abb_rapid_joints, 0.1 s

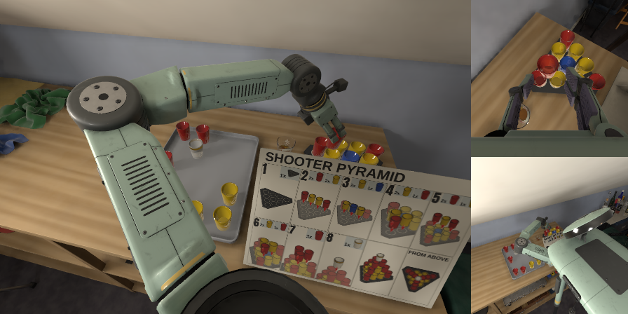R joints -54 106 89 110 74 47 0, 774 -151 165, 35 -52 -78, -83 -55 0, 57. Torso joints 616. Base. Head 12 48. Camera 233 16 584, 66 14 -74, 21 -98 0
MoveAbsJ [-53.5,105.9,88.7,110.1,74.4,46.9,0.4], vmax, fine, tool0;
g_MoveTo 57.1;
Set_torso [615.8];
Set_base [0.0,0.0,0.0];
Set_head [12.0,47.9];

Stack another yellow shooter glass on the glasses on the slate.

MoveAbsJ [-59.9,102.8,85.9,112.6,68.9,52.8,12.6], vmax, fine, tool0;
Set_base [-0.2,0.1,0.0];
